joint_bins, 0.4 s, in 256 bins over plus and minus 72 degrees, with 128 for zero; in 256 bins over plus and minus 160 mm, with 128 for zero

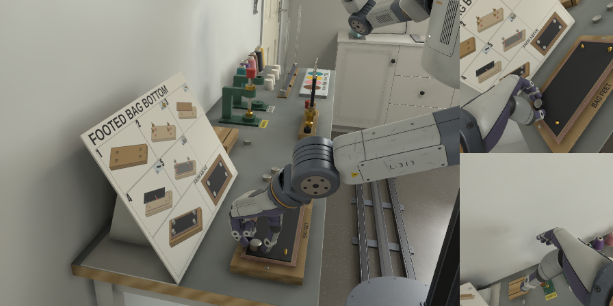R joints 39 64 3 116 -113 84 -91, 544 -362 459, 49 66 -57, 75 -65 -11, 96, tips 15 -12 123, 21 106 124, 4 106 125, -13 107 122, -28 104 102. L joints 60 70 -84 82 105 -34 -36, 557 423 42, 0 0 -100, -83 55 0, 24, tips 15 -27 125, 24 -66 125, 6 -67 125, -10 -41 63, -22 -40 57. Torso joints 781. Base. Camera 576 1036 515, 5 -90 -43, -100 -6 2

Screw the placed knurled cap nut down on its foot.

128 128 128 128 128 128 128 255 128 128 128 128 128 128 128 128 128 128 128 128 128 128 128 137 131 114 143 63 134 225 66 128 128 128 128 128 128 128 128 128 128 128 129 128 128 129 128 128 128 128
